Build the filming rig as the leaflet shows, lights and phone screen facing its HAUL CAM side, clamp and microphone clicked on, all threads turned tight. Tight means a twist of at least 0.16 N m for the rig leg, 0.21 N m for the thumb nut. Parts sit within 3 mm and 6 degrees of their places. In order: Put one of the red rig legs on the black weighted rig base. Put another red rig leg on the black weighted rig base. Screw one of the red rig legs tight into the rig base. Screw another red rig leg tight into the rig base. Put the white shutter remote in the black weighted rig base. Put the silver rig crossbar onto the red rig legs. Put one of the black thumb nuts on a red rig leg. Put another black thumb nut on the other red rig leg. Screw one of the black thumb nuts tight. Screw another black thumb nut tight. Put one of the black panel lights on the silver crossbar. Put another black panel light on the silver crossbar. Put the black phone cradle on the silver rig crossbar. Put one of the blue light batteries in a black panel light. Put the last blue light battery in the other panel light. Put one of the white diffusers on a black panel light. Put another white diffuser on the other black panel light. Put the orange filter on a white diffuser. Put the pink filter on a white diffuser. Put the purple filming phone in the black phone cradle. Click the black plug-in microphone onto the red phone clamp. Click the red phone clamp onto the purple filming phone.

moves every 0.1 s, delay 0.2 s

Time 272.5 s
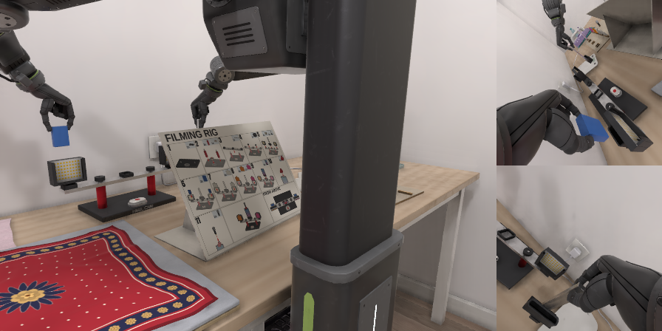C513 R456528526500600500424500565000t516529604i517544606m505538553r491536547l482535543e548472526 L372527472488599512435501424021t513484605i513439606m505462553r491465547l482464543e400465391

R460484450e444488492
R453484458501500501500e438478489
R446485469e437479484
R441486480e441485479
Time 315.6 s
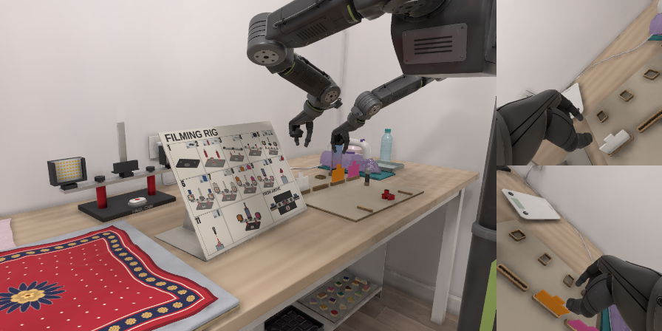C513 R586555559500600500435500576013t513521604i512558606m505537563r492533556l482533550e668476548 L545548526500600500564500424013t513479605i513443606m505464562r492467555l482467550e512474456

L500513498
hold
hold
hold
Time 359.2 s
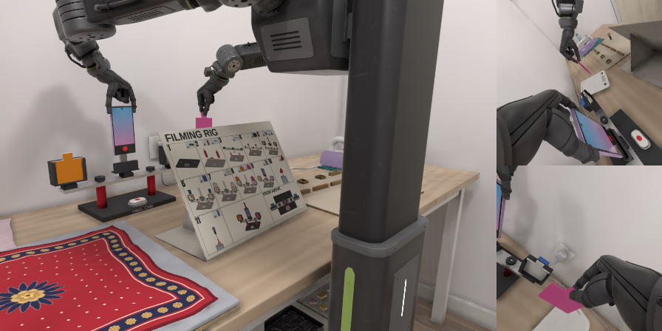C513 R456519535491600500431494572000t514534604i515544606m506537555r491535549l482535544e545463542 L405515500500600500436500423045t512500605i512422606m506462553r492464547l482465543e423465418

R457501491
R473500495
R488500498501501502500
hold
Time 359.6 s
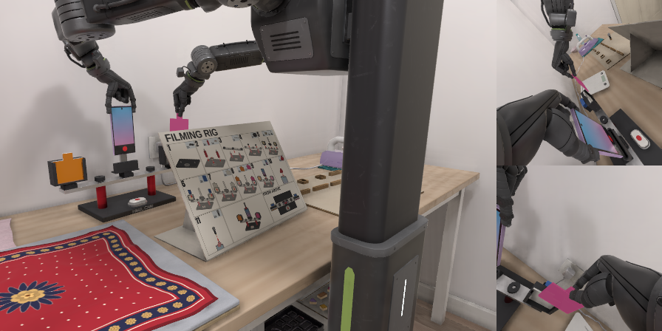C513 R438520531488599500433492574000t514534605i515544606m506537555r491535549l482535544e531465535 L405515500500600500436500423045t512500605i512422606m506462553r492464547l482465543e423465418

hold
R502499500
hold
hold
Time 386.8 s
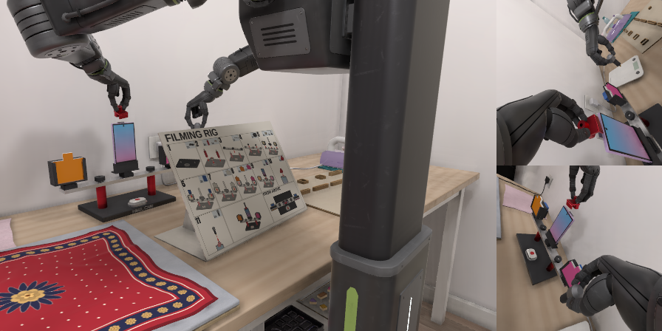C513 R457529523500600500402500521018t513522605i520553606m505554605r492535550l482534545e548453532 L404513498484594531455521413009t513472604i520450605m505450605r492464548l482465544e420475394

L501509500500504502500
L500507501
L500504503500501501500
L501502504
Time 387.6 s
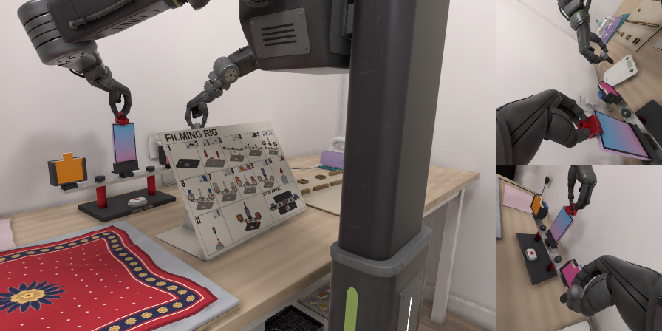C513 R457529523500600500402500521018t513522605i520553606m505554605r492535550l482534545e548453532 L404518500484594531451519415009t513472604i520450605m505450605r492464548l482465544e421477397

L499500504485500492500
L498500504482500491500
L498500504481500491500
L498501503480500491500
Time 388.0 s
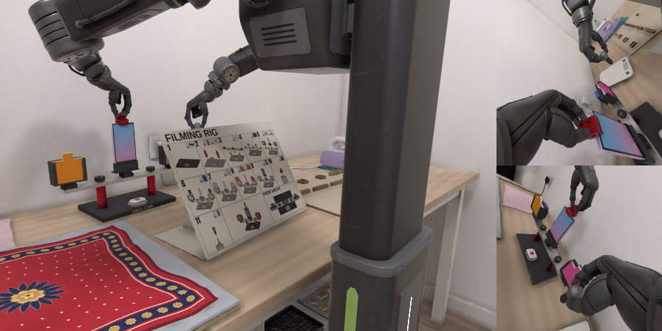C513 R457529523500600500402500521018t513522605i520553606m505554605r492535550l482534545e548453532 L403518501491598518451511413009t513472604i520450605m505450605r492464548l482465544e423474406

L500500502484500492500
L501499500490500495500
L502499499495500498500
hold
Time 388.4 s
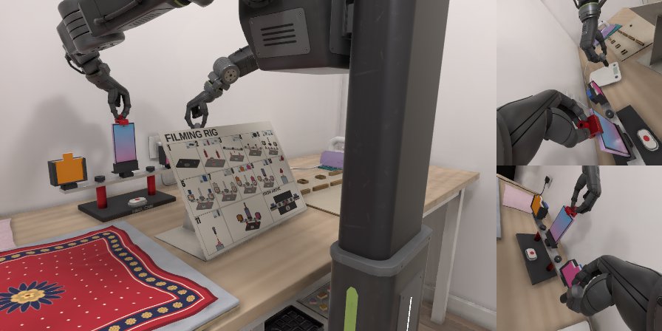C513 R457529523500600500402500521018t513522605i520553606m505554605r492535550l482534545e548453532 L403519502500600499452499412009t513472604i520450605m505450605r492464548l482465544e428469419

hold
hold
L501502498
L502505498
Rt499506498 L502507498
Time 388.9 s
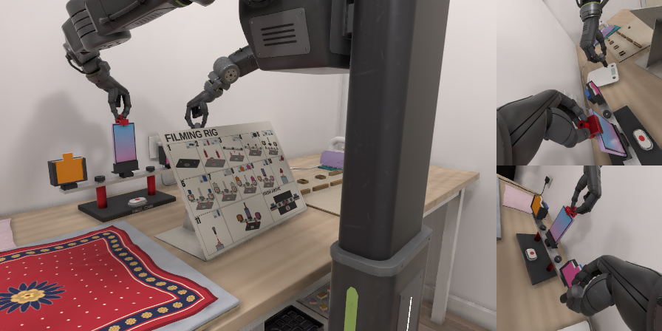C513 R457529523500600500402500521018t513522605i520553606m505554605r492535550l482534545e548453532 L403519502501600497452498412009t513472604i520450605m505450605r492464548l482465544e428468421

L502508498
L501510498
L501512498
L501512498
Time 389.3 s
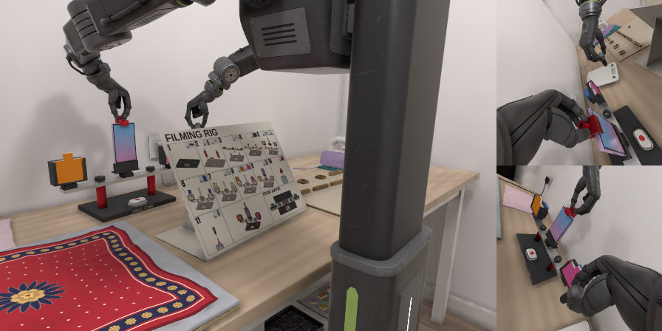C513 R458529523500600500402500521018t512523604i520552606m505554605r492535550l482534545e548453532 L403520502500600498452498412009t513472604i520450604m505450604r492464548l482465544e429469422

Lt500492498m500502500
L501508498
Rt501506499 L501503498
L501500498
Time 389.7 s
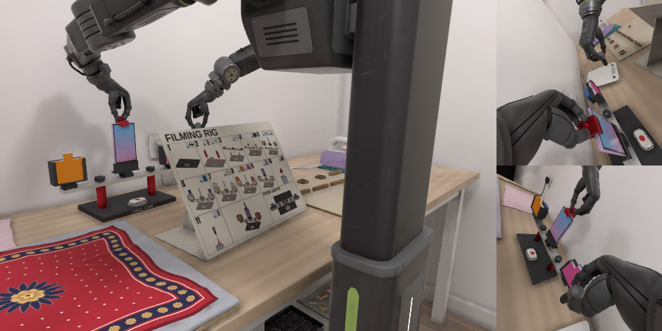C513 R458529523500600500402500521018t512523604i520552606m505554605r492535550l482534545e547453532 L403520502500600498452498412009t513472604i520451604m505451604r492464548l482465544e429469422

L501497498
L501495498
L502493497
hold
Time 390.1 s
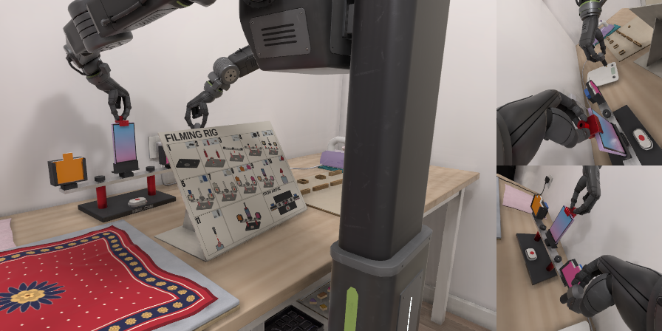C513 R457529523500600500402500521018t512523604i520552606m505554605r492535550l482534545e548453532 L403520502501600497452498412009t513471604i520450605m505450605r492464548l482465544e429469421

Lm500504498
hold
hold
hold
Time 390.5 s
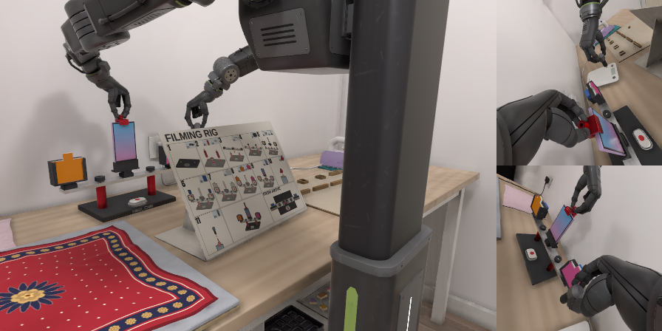C513 R457529523500600500402500521018t512523604i520552606m505554605r492535550l482534545e548453532 L403519501501600497452498412009t513471604i520450605m505449605r492464548l482465544e428469420

L502500499500499500500
Rt502506499 L502501499500498500500
L502503498500497500500e500498501
L501503498500496500500t500495499
Lt500498500i500501500m500501500
R499498498 Lt500501500i500499500m500499500
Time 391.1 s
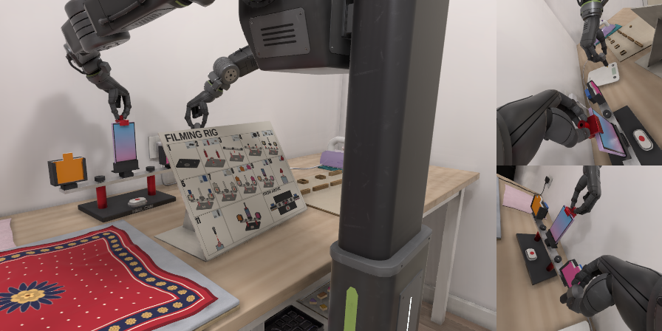C513 R457529523500600500402500521018t513523604i520553606m505554605r492535550l482534545e548453532 L403520501501600497454498411009t513471604i520450605m505449605r492464548l482465544e428468420

R490493495 L502500498i500498500m500498500
R478485490 Lt500502500i500497500m500498500
R465476484 Lt500502500i500497500m500497500
R455470480499499500500 L501498498t500506500i500494500m500493500r500500501l500500501
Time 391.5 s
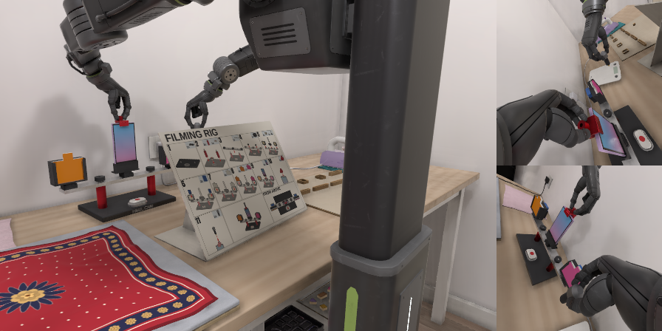C513 R456528522500600500402500521018t513523604i520553606m505554605r492535550l482534545e545453532 L403520502501600497456498410012t513473604i520448605m505448605r492464548l482465544e427468419

R449466477e454486481 L501485497t500507500i500493501m500491501
R447464477e454486478 L501471494i500494501m500492501r500503503l501502503
R447463477500499501500e453489475 L499466478i500498500m500497500r500503504
R447462476t500507499i500496499m499496500e454492472 L498471459m500501500l500500503
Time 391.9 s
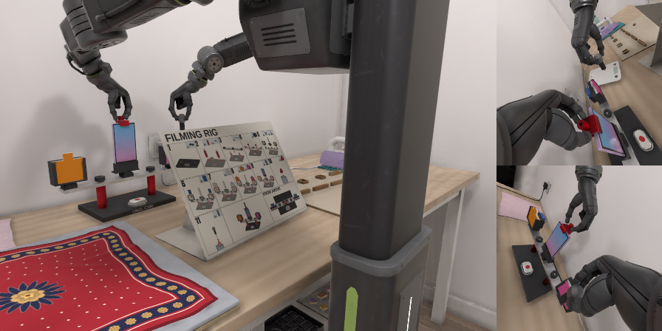C513 R441519517500600499402500520018t513523604i520553606m505554605r492535550l482534545e532448527 L403518501501600497456498410025t513479605i520441605m505440605r492465549l482465545e426467418

R448464476t500508499r500500499e456494469 L496487441l500500502
R447464475499500501500t500508498m500496499l500500499e455495464 L495501432r500500502
R446466476r500500498 L494511429l500500501
R447470478499499502500 L494514431l500500501
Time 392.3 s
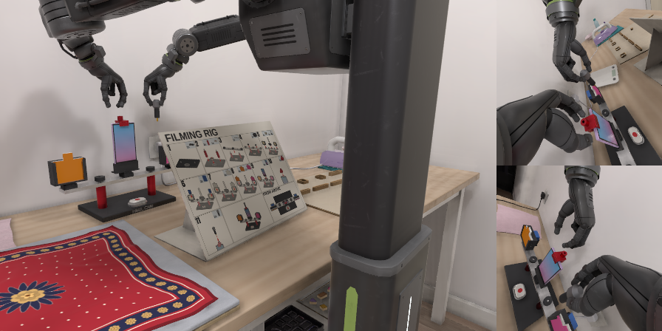C513 R423507509500600498402500519018t513523605i521552606m505554606r492535550l482534545e517445517 L401510489500600498456498410028t513481605i520441605m505440605r492467553l482467548e419466399

R457484482 L495513440r500499501
R470497487e470518465 L497511452r500499501
R484505493e482517477 L500507470
Re490514488 L501503485
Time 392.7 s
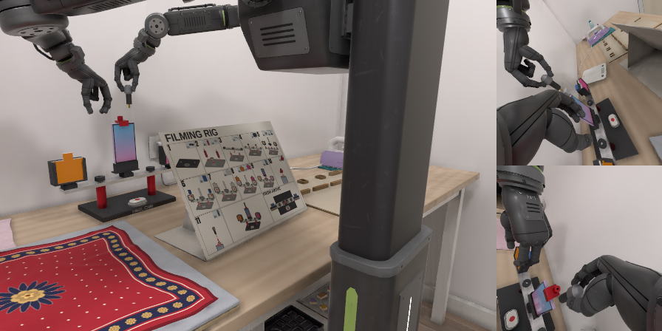C513 R405499501499600497402500518018t513523604i521552606m505554606r492535548l482534544e504447504 L399515465500600498456498410028t513481605i520441605m505440605r492467555l482467549e417468380

hold
Rt500505499i499497499m500497499 L502499499
Rr500500501
Rl501500501
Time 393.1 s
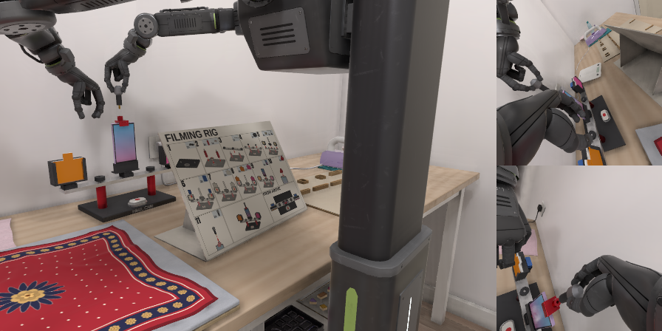C513 R403500501499600497402499518018t513523604i521552606m505554606r492535548l482534544e502450501 L398516462501600498456498410028t513481605i520441605m505440605r492466555l482467550e417468376

hold
R503499499
R504499500
L502499501
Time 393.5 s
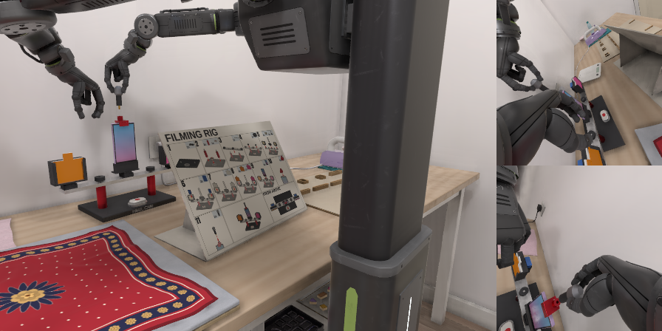C513 R403500501499600497402499518018t513522604i521552606m505554606r492535549l482534545e502450501 L398516462501600497456498410028t513481605i520441605m505440605r492466555l482467550e417468376

hold
hold
hold
R501504500502501499500
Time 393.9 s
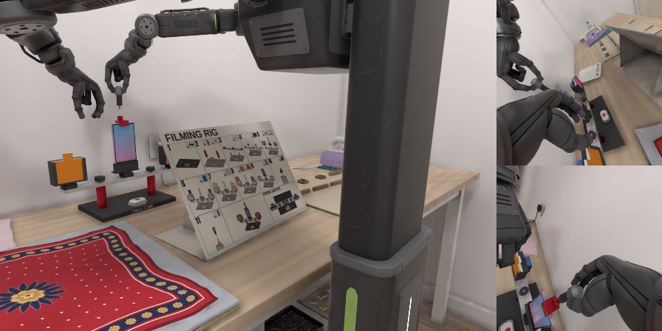C513 R403500501498600497402499518018t513522604i521552606m505554606r492535549l482534545e502450502 L398516462501600497456498410028t513481605i520441605m505440605r492466555l482467550e417468376

R499509500504502498500
R499512500504502498500
R500512500e495513490
R502510500e497512495
R503509500e499514497
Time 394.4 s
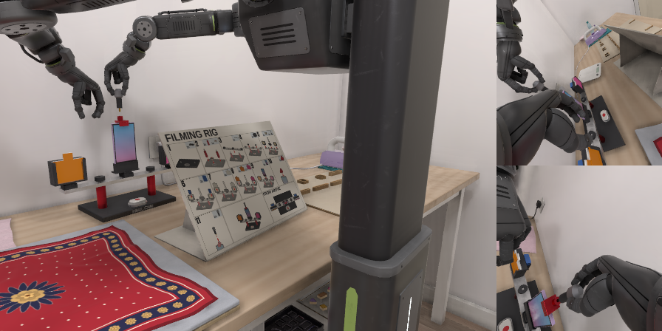C513 R402503501500600500402500520018t513522604i521552606m505554606r492535549l482534545e500452499 L398516462501600497456498410028t513481605i520441605m505440605r492466555l482467550e417468376

Re498508497
R503503500
hold
hold
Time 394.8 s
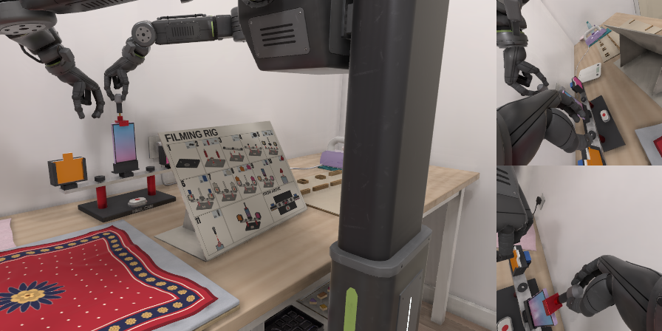C513 R402506501501600501402500520018t513522604i521552606m505554606r492535549l482534545e500455499 L398516462501600497456498410028t513481605i520441605m505440605r492466555l482467550e417468376

hold
R503502500t501508498i499496499m500495498r500500501l500500501
R503505500t501516496i498492498m499492497
R503507500t502524492i498488496m499488495r500500499l500500499
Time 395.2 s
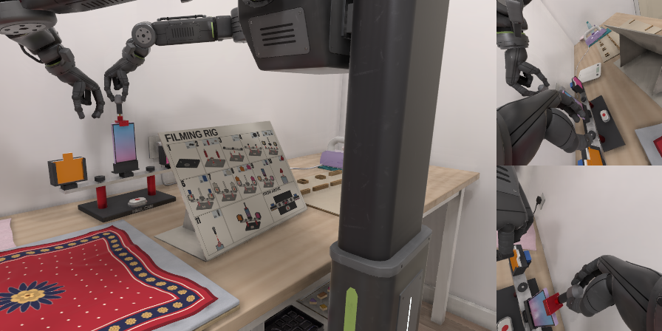C513 R402506501501600501402500520018t513522604i520552606m505554606r492535550l482534545e500455499 L398516462501600497456498410028t513481605i520441605m505440605r492466555l482467550e417468376

R503508499t503525491m499488494
R503508499t503525491i498487495m500487494r499500498
R503510500t503528488i497486494m500486493r499501498l500501499
R502510500t503531486i497485494m500485493l500501499
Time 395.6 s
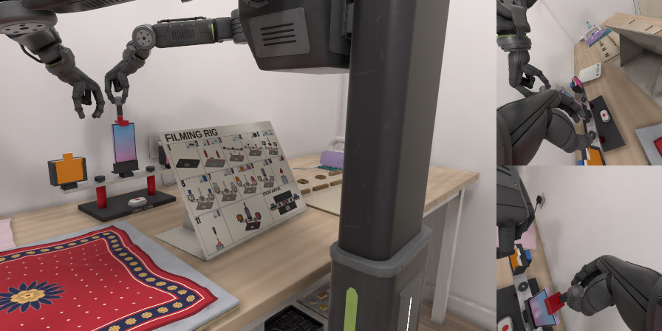C513 R402508501500600501402500520015t513524604i521551605m504553605r492535549l482534544e500456498 L399515462501600497456498410028t513481605i520441605m505440605r492466555l482467550e417468376

Rt504534484i496483493m500483492
R501505501m500483493l500500499
R502501501
R502498501i498482492m501483492
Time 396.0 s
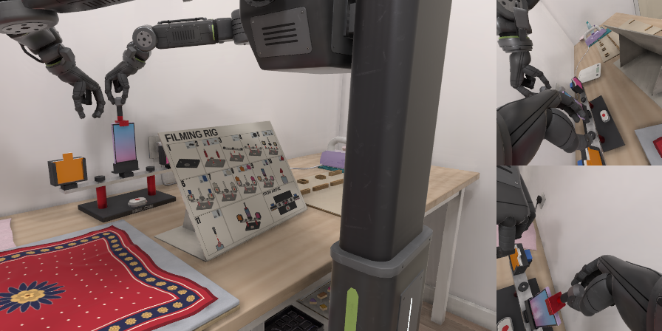C513 R402508501500600501402500520015t512525604i519552605m503553605r491536547l482535543e500457498 L399515462501600497456498410028t513481605i520441605m505440605r492466555l482467550e417468377

R502495501
R503493500 L502498500
R503492500
Rt503531486i500483493m500485493
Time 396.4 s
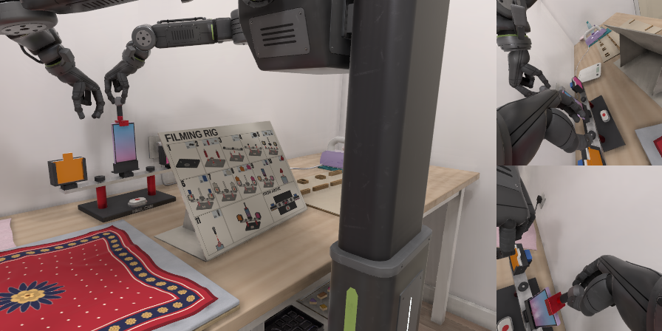C513 R402508501501600501402501520015t513524604i518552605m504553605r491536547l481535543e500456498 L398516462501600497456498410028t513481605i520441605m505440605r492466555l482467550e417468377

Rt504534484i499481493m500483492
hold
Rm502483491
Rt504532484i498482492
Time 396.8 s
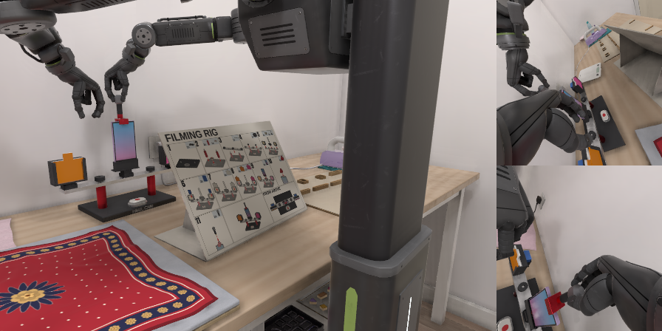C513 R402506501501600501402500520014t512525604i519551606m502553605r491536547l481535543e501456499 L399515462501600497456498410028t513481605i520441605m505440605r492466555l482467550e417468376

hold
Rt503531486i497484493m498483492
Rt503529487i495487494m497484492
Rt503527489i495488495m496485493
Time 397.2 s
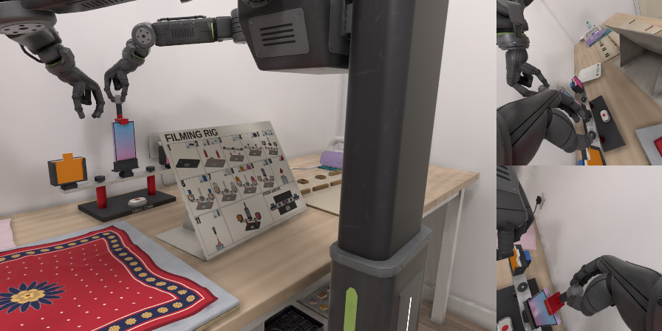C513 R402506502501600501402500520015t513524604i522550605m508554605r491536547l481535543e500456499 L398515462501600497456498410028t513481605i520441605m505440605r492466555l482467550e417468376

R503500499500502500500t503526489m497486493
R503501499500503500500t504528489i497486495m498485493
R503502499500504500500t504530487i498485494m500484493
R503502500t502516495i499492497m500492497
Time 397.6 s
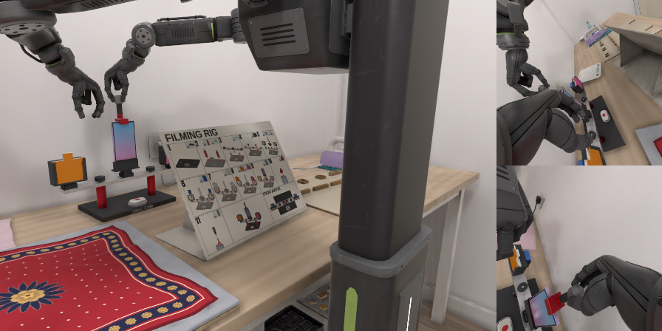C513 R402507501501600501402500522015t513524604i520551606m505553605r491536547l481535543e500456499 L398515462501600497456498410028t513481605i520441605m505440605r492466555l482467550e417468376

R503501500t500499500i499500500m500499500
Rt500499500i499501500m500501500
Rt500499500i499502500m500502500
Rt500499500i499502500m500502500
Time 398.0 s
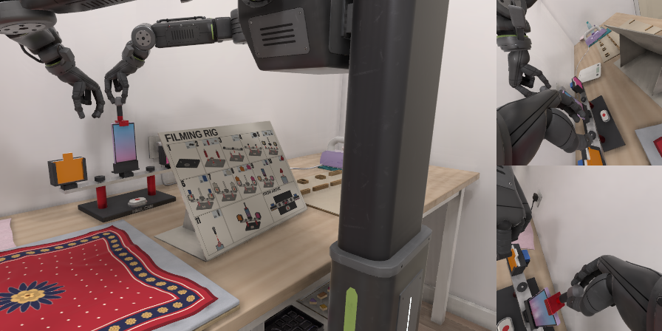C513 R402508501501600501403501524019t513522605i520552606m505554606r491536547l481535543e500456498 L398515462501600497456498410028t513481605i520441605m505440605r492466555l482467550e417468376

Rt500498500i499503500m500502500
R503491500t500493499i500509499m500507499r500498502l500499503
R503476500i500509499m500508499r500498503
R510464502t500496500m500505500r500499506l501499505
R523459507i500503500
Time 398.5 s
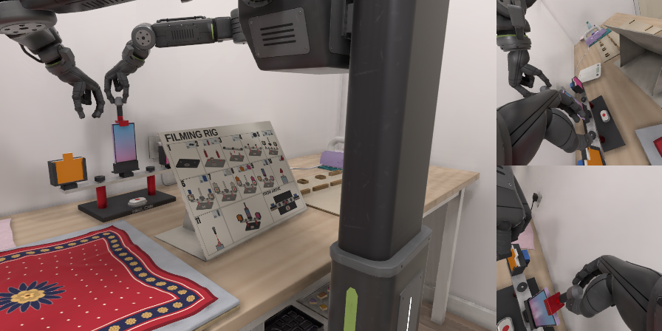C513 R402506501501600501403501524030t513517604i520559605m505560605r491535548l481534544e500455499 L398515462501600497456498410028t513481605i520441605m505440605r492466555l482467550e417468376

R539471514r500500504l500500502
R553493520500500500500l500500501
R562513524l500500501
R566525525r500500501
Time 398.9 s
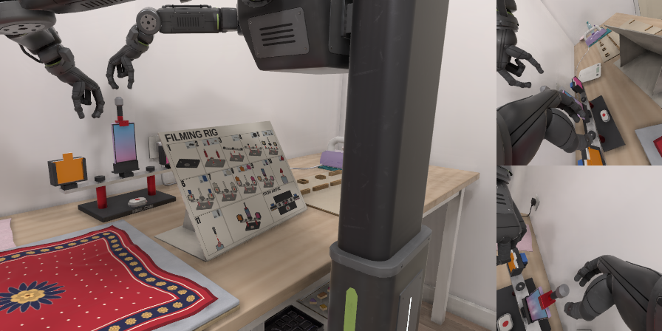C513 R409495504500600502403500524036t513515604i520564605m505563606r491534554l482534548e510449510 L398515462501600498456498410028t513481605i520441605m505440605r492466555l482467550e417468376

R567529525e558510541
R567530524e558509535
R567530524
R566530524
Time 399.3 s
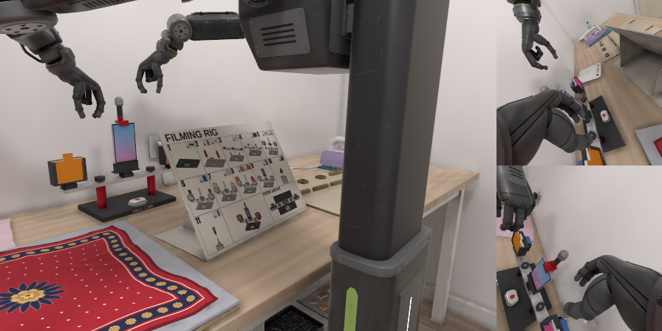C513 R430503512500600502403499524036t513515605i520564605m505563606r491534555l482534549e529451525 L399515462501600497455498410028t513481605i520441605m505440605r492466555l482467550e417468376

R561527523
R552524519
R538517514
R522510507
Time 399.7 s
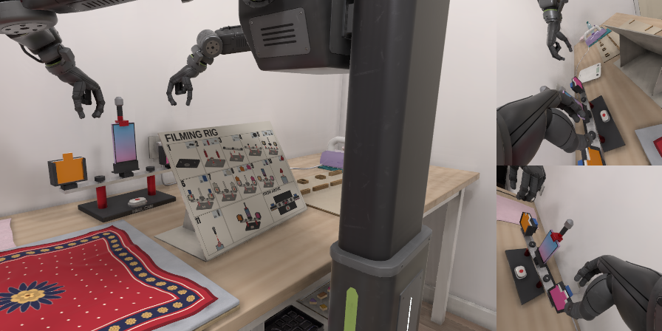C513 R450512520500600502403499524036t513515605i520564605m505563606r491534555l482534549e547455532 L399515462501600497456498410028t513481605i520441605m505440605r492466555l482467550e417468376

R510504502
hold
hold
hold
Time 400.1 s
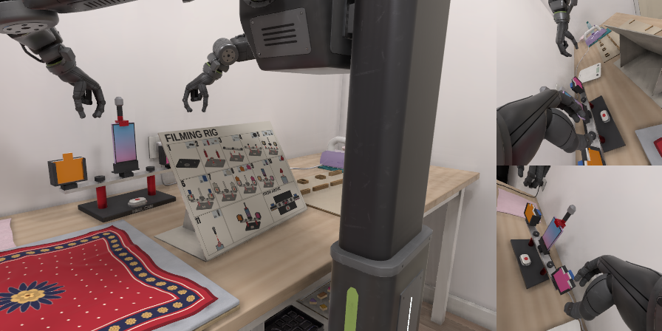C513 R457515523500600501403500524036t513515605i520564605m505563606r491534555l482534549e552456533 L399515462501600497456498410028t513481605i520441605m505440605r492466555l482467550e417468376

hold
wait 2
R500500500
hold
hold
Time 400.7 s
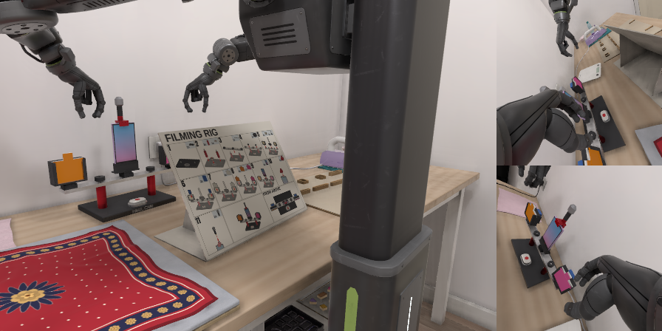C513 R457515523501600501403500524036t513515605i520564605m505563606r491534555l482534549e552456533 L399515462501600497456498410028t513481605i520441605m505440605r492466555l482467550e417468376

hold
hold
hold
hold
